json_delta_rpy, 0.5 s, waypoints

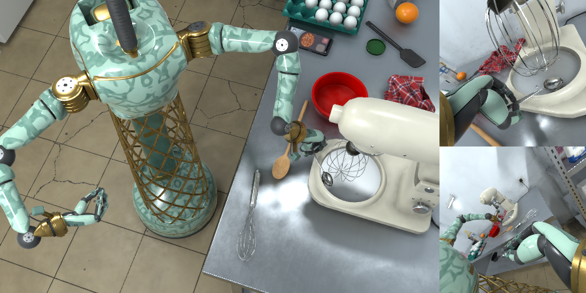R 311 -221 1110, -65 76 -5, 74 62 -26, 0, tips 11 34 103, 18 40 105, 3 41 105. L 416 378 963, 22 2 -98, -2 -100 -2, 0, tips 15 -28 91, 16 -44 91, 5 -34 62. Camera 866 -111 2273, -41 17 -90, 45 89 -3

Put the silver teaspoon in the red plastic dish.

{"right": {"position": {"x": 0.1, "y": 0.0, "z": -0.1}, "rotation": {"roll": -0.1, "pitch": 0.0, "yaw": 0.0}, "thumb": {"thumb_x": 0.3, "thumb_y": 2.7, "thumb_z": -0.8}, "index": {"index_x": 0.0, "index_y": 1.0, "index_z": -0.6}, "middle": {"middle_x": 0.1, "middle_y": -0.6, "middle_z": -0.3}}, "left": {"position": {"x": -1.0, "y": 0.3, "z": 3.9}, "rotation": {"roll": 0.1, "pitch": 1.6, "yaw": 0.0}, "thumb": {"thumb_x": 1.0, "thumb_y": -6.1, "thumb_z": -3.3}, "index": {"index_x": 0.7, "index_y": 4.5, "index_z": -2.2}, "middle": {"middle_x": 0.0, "middle_y": -0.1, "middle_z": 0.2}}}
